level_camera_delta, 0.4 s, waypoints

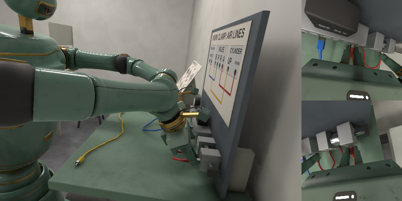R 141 299 444, 53 84 8, -13 18 -98, 14. L 160 300 588, 47 82 -33, -13 -31 -94, 14. Base. Camera 368, 2 30 95, 100 -7 0

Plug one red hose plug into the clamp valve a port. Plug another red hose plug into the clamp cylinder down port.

R498501500500499502516 L499500500500499500516 B500500500
